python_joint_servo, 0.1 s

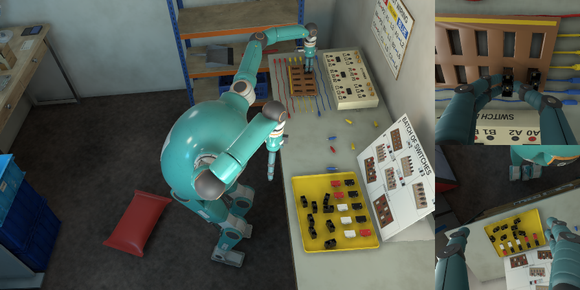R joints 8 139 67 105 -35 104 152, 320 -190 1153, 0 0 -100, 0 100 0, 126, tips 0 -75 146, 12 74 147, -12 74 147. L joints 123 119 -113 65 -69 83 70, 334 725 878, 1 -3 -100, -21 98 -3, 15, tips 0 16 145, 12 -16 146, -12 -16 146. Torso joints 368. Base. Camera 484 -1022 2188, -28 62 -74, 95 28 -12
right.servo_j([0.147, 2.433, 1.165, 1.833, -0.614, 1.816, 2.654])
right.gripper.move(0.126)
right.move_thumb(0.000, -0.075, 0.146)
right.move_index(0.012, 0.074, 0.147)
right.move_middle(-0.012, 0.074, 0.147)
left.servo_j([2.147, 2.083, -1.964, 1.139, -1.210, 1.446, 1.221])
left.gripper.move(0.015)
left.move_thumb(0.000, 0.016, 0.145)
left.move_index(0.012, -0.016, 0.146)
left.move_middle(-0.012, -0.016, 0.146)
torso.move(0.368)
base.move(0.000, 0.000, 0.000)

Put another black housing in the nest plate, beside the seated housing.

left.servo_j([2.146, 2.081, -1.965, 1.136, -1.208, 1.444, 1.220])
left.gripper.move(0.000)
left.move_thumb(0.000, 0.006, 0.141)
left.move_index(0.012, -0.008, 0.144)
left.move_middle(-0.012, -0.008, 0.144)
